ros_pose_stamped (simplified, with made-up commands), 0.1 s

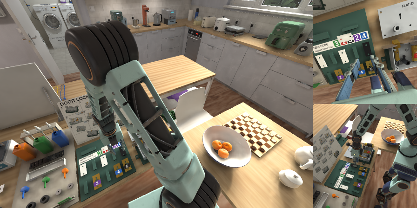R 390 178 98, -1 0 -100, 12 -99 0, 40. Base. Camera -4 104 771, 67 -27 -69, -37 -93 0
pose: {position: {x: 0.3899, y: 0.1785, z: 0.0975}, orientation: {x: 0.998, y: 0.062, z: -0.005, w: 0.002}}
gripper: {position: 0.0404}
base: {forward: 0.0000, left: 0.0000, turn_left: 0.000}

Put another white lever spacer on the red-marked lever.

pose: {position: {x: 0.3936, y: 0.2277, z: 0.0965}, orientation: {x: 0.998, y: 0.062, z: -0.004, w: -0.001}}
